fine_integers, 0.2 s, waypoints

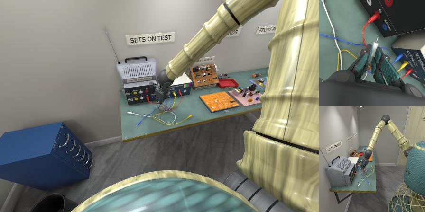R 679 -229 92, 36 0 -93, 48 -86 19, 10. Camera 127 -28 615, 67 -24 -70, -34 -94 0
67945,-22932,9224,28862,7922,5437,998

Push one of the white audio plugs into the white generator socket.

67828,-28416,9865,29629,5462,4990,29
